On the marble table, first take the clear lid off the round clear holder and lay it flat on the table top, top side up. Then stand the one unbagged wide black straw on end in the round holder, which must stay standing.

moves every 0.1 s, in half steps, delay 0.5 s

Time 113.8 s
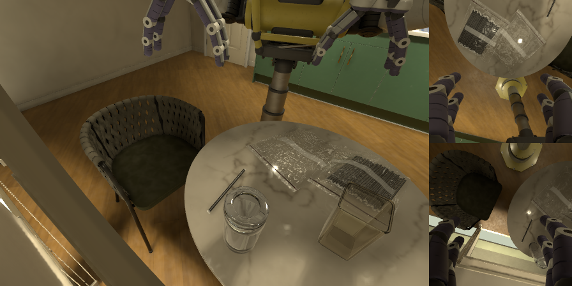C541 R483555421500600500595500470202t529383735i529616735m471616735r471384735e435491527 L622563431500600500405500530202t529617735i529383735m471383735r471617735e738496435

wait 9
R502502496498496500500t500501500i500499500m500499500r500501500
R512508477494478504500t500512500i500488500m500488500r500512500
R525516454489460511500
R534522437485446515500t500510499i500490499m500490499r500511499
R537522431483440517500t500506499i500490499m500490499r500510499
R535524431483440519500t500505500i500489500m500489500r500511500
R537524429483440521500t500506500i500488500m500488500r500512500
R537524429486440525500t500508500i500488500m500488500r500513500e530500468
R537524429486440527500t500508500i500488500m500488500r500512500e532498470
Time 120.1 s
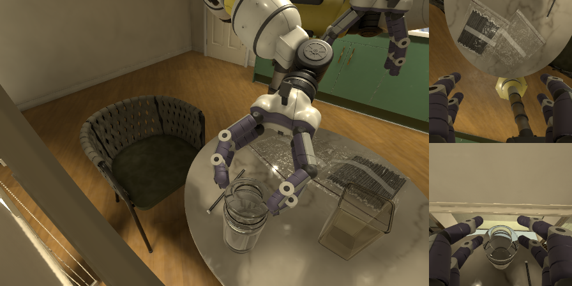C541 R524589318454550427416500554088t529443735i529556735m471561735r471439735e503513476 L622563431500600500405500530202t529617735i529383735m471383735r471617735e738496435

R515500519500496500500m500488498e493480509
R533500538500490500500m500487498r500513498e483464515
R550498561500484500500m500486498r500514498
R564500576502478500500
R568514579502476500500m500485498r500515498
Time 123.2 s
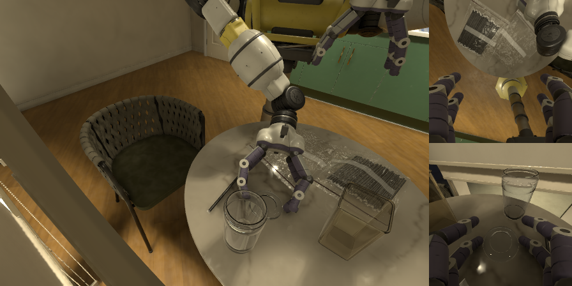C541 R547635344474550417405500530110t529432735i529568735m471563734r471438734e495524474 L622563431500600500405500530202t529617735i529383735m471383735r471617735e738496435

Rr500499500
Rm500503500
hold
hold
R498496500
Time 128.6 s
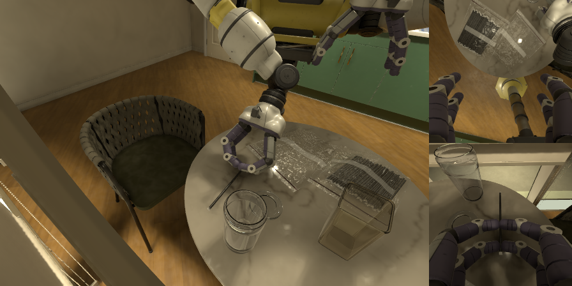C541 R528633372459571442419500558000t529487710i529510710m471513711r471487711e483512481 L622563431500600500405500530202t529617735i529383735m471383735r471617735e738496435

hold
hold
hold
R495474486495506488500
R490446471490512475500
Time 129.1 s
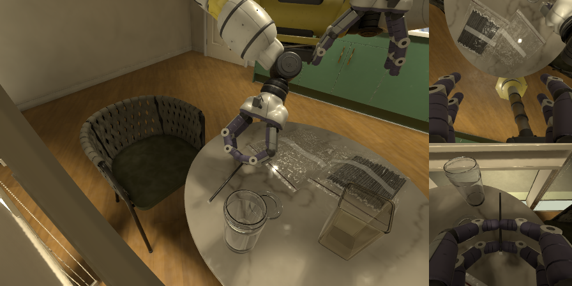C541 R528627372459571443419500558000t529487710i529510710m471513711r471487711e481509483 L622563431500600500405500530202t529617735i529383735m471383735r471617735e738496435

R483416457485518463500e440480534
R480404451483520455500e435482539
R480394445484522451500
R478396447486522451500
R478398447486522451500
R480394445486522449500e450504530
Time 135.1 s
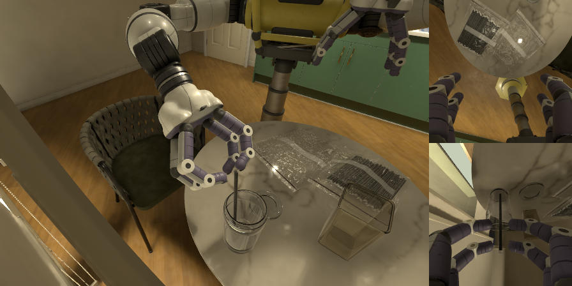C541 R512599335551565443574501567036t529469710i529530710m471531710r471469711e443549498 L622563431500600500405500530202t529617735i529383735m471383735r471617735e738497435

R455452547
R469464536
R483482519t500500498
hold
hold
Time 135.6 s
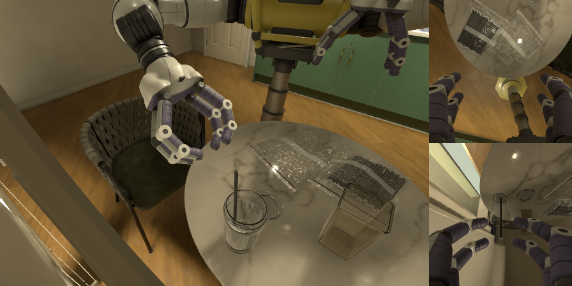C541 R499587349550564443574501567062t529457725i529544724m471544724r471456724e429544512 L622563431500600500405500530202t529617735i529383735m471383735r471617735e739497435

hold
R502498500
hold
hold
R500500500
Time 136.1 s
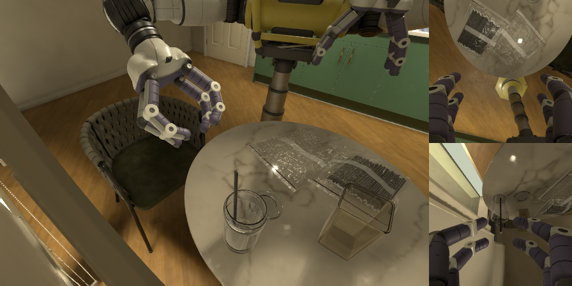C541 R494582354551565444574500567062t529456725i529544724m471544724r471456724e426542516 L622563431500600500405500530202t529617735i529383735m471383735r471617735e738497435

hold
hold
hold
hold
hold
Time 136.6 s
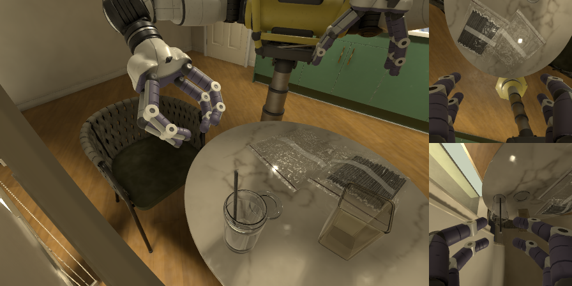C541 R495582354551565444574500568062t529456724i529544724m471544724r471456724e426542516 L622563431500600500405500530202t529617735i529383735m471383735r471617735e738496435

hold
hold
hold
hold
hold
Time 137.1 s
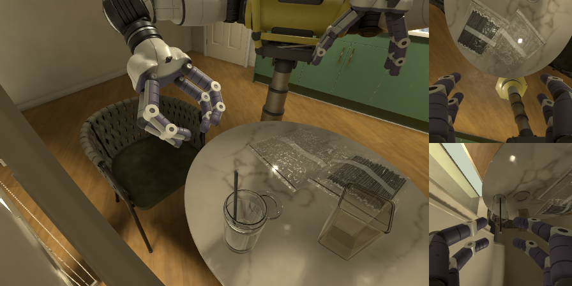C541 R495582354551565444574500568062t529456724i529544724m471544724r471456724e426542516 L622563431500600500405500530202t529617735i529383735m471383735r471617735e738497435

done
